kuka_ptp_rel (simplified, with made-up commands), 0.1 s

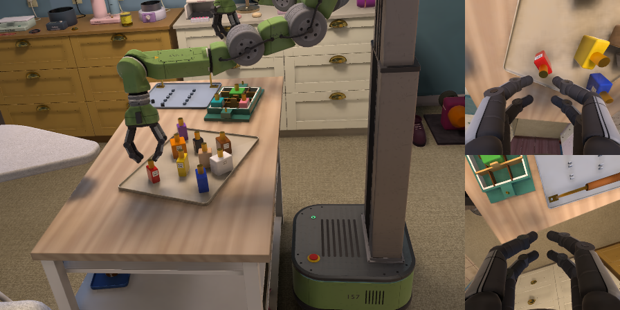R joints 27 -6 81 37 61 -148 53, 483 -401 206, 0 0 -100, 94 -34 -1, 14, tips 18 -15 146, 18 15 147, -18 15 146, -18 -15 146. L joints 15 27 40 26 21 -111 30, 606 400 99, -4 25 -97, -99 -16 0, 30, tips 18 23 147, 18 -23 147, -18 -23 146, -18 23 147. Torso joints 733. Base. Camera 136 1559 768, 17 -85 -49, -99 -14 -9

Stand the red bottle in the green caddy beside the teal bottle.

R: GRIP(13.7)
